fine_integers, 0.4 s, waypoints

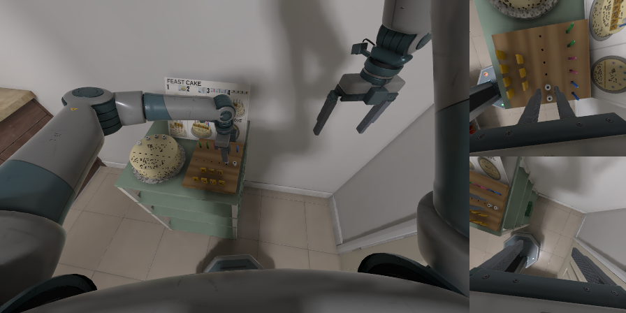R 491 -348 332, -1 0 -100, 0 -100 0, 128. L 589 7 91, 0 0 -100, 98 -22 0, 34. Base. Camera 130 -5 713, 59 -3 -81, -6 -100 0
49107,-34822,33247,-31395,44,85,12800,58860,726,9065,-24488,-19643,-23,3380,0,0,0

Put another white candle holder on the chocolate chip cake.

49114,-34816,33243,-31410,43,86,12800,58923,750,4286,-24485,-19640,-32,3380,0,3,-4
